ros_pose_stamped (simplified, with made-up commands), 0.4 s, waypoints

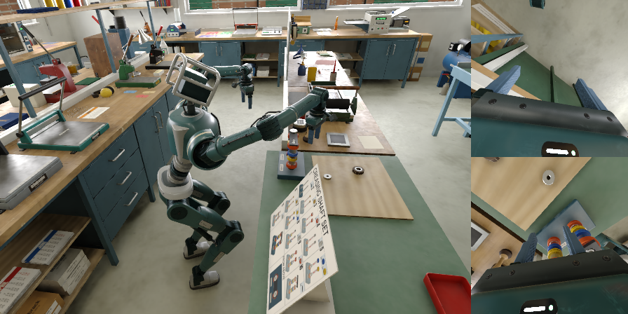R 535 -286 178, 0 0 -100, -85 -52 0, 52. L 412 284 161, 0 0 -100, 0 100 0, 110. Base. Camera -134 -1245 807, 24 81 -54, 95 -31 -4
right_pose: {position: {x: 0.5352, y: -0.2860, z: 0.1781}, orientation: {x: -0.873, y: 0.488, z: 0.002, w: 0.001}}
right_gripper: {position: 0.0523}
left_pose: {position: {x: 0.4124, y: 0.2843, z: 0.1612}, orientation: {x: -0.001, y: 1.000, z: 0.000, w: 0.000}}
left_gripper: {position: 0.1100}
base: {forward: 0.0000, left: 0.0000, turn_left: 0.000}

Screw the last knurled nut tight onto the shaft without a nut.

right_pose: {position: {x: 0.5619, y: -0.3488, z: 0.1088}, orientation: {x: -0.991, y: 0.134, z: -0.001, w: 0.003}}
base: {forward: -0.0001, left: 0.0002, turn_left: 0.000}
